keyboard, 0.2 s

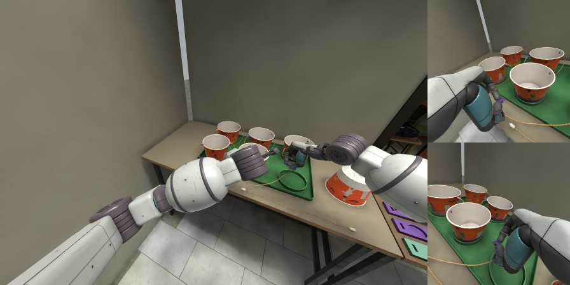R 353 478 505, -27 96 10, 8 -9 99, 0, tips 25 44 133, 28 68 135, 9 56 79. L 122 473 460, 27 94 22, 49 6 -87, 0, tips 25 -44 133, 28 -68 135, 9 -56 78. Base. Head 0 35. Camera 1414, 0 57 82, 100 0 0

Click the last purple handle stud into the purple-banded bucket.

R> d7 f7 L> d8 f6 s1 q1
